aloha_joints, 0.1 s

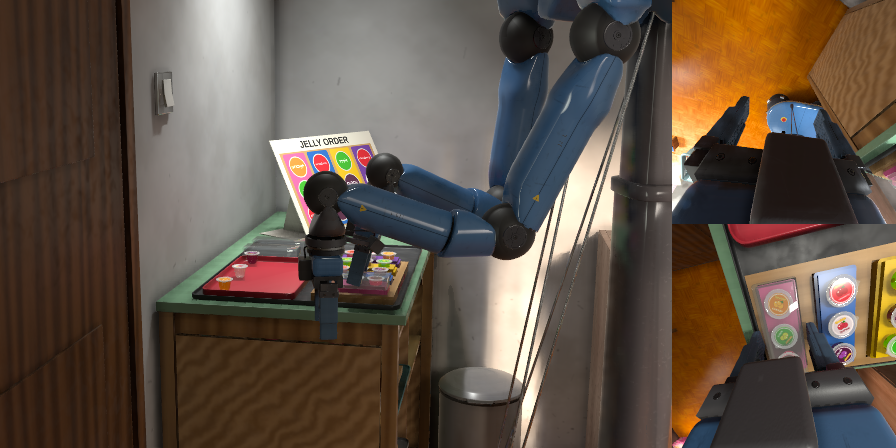R joints -22 1 113 -9 -103 36, 451 -99 57, 23 -7 -97, -28 -96 0, 61. L joints 1 19 90 0 -109 -1, 546 224 58, 0 0 -100, 0 -100 0, 94. Torso joints 697. Base. Camera 680 1712 524, -10 -98 -19, -99 10 1
[0.019, 0.334, 1.575, 0.000, -1.909, -0.019, 1.00, -0.390, 0.009, 1.980, -0.155, -1.795, 0.621, 0.65, 0.697, 0.000, 0.000, 0.000]

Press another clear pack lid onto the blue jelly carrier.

[0.019, 0.334, 1.575, 0.000, -1.909, -0.019, 1.00, -0.385, 0.023, 2.021, -0.157, -1.849, 0.608, 0.65, 0.697, 0.000, 0.000, 0.000]
